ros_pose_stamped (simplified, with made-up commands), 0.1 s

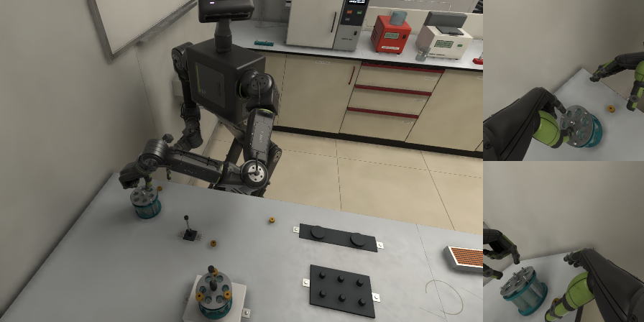R 414 -6 56, 79 48 -37, 56 -81 16, 96, tips 15 -12 123, 21 106 124, 4 106 125, -13 107 122, -28 104 102. L 510 81 128, 2 -1 -100, -43 90 -2, 18, tips 16 -24 124, 15 -70 125, 6 -44 73, -10 -40 66, -21 -39 60. Base. Camera 726 740 824, -54 -49 -69, -68 73 1
right_pose: {position: {x: 0.4141, y: -0.0060, z: 0.0561}, orientation: {x: -0.777, y: -0.288, z: -0.550, w: 0.104}}
right_gripper: {position: 0.0960}
right_thumb: {thumb_x: 0.0150, thumb_y: -0.0120, thumb_z: 0.1231}
right_index: {index_x: 0.0211, index_y: 0.1057, index_z: 0.1242}
right_middle: {middle_x: 0.0040, middle_y: 0.1063, middle_z: 0.1253}
right_ring: {ring_x: -0.0125, ring_y: 0.1067, ring_z: 0.1216}
right_little: {little_x: -0.0281, little_y: 0.1044, little_z: 0.1022}
left_pose: {position: {x: 0.5097, y: 0.0808, z: 0.1282}, orientation: {x: -0.220, y: 0.975, z: -0.008, w: 0.006}}
left_gripper: {position: 0.0184}
left_thumb: {thumb_x: 0.0155, thumb_y: -0.0238, thumb_z: 0.1241}
left_index: {index_x: 0.0152, index_y: -0.0703, index_z: 0.1253}
left_middle: {middle_x: 0.0059, middle_y: -0.0442, middle_z: 0.0727}
left_ring: {ring_x: -0.0102, ring_y: -0.0403, ring_z: 0.0661}
left_little: {little_x: -0.0211, little_y: -0.0390, little_z: 0.0596}
base: {forward: 0.0000, left: 0.0000, turn_left: 0.000}

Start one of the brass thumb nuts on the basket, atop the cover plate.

right_pose: {position: {x: 0.4140, y: -0.0061, z: 0.0561}, orientation: {x: -0.776, y: -0.289, z: -0.550, w: 0.104}}
right_ring: {ring_x: -0.0126, ring_y: 0.1067, ring_z: 0.1216}
left_pose: {position: {x: 0.5096, y: 0.0806, z: 0.1471}, orientation: {x: -0.219, y: 0.976, z: -0.008, w: 0.005}}
left_thumb: {thumb_x: 0.0154, thumb_y: -0.0235, thumb_z: 0.1241}
left_index: {index_x: 0.0152, index_y: -0.0694, index_z: 0.1252}
left_middle: {middle_x: 0.0057, middle_y: -0.0445, middle_z: 0.0729}
left_ring: {ring_x: -0.0104, ring_y: -0.0408, ring_z: 0.0654}
left_little: {little_x: -0.0207, little_y: -0.0391, little_z: 0.0598}
base: {forward: -0.0001, left: 0.0001, turn_left: 0.000}
